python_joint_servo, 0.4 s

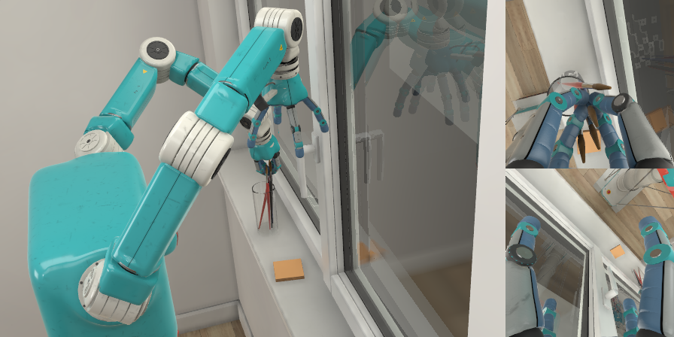R joints 146 42 -109 63 147 -106 -44, 402 -119 579, 0 0 -100, 0 100 0, 126, tips 0 -73 123, 72 0 123, 0 72 123, -72 0 123. L joints 110 73 -123 107 -90 63 83, 477 399 202, 19 24 -95, 81 51 29, 2, tips 0 7 123, 10 0 123, 0 -8 122, -6 0 122. Torso joints 624. Camera 87 -1333 1237, 17 85 -50, 96 -25 -10
right.servo_j([2.553, 0.736, -1.898, 1.106, 2.563, -1.857, -0.763])
right.gripper.move(0.126)
right.move_thumb(0.000, -0.073, 0.123)
right.move_index(0.072, 0.000, 0.123)
right.move_middle(0.000, 0.072, 0.123)
right.move_ring(-0.072, 0.000, 0.123)
left.servo_j([1.927, 1.282, -2.144, 1.867, -1.570, 1.091, 1.455])
left.gripper.move(0.002)
left.move_thumb(0.000, 0.007, 0.123)
left.move_index(0.010, 0.000, 0.123)
left.move_middle(0.000, -0.008, 0.122)
left.move_ring(-0.006, 0.000, 0.122)
torso.move(0.624)

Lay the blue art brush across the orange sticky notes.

right.servo_j([2.553, 0.737, -1.898, 1.108, 2.563, -1.857, -0.763])
left.servo_j([1.949, 1.294, -2.132, 1.865, -1.549, 1.117, 1.435])
left.gripper.move(0.000)
left.move_thumb(0.000, -0.001, 0.118)
left.move_index(-0.003, 0.000, 0.117)
left.move_middle(0.000, 0.005, 0.115)
left.move_ring(0.004, 0.000, 0.116)
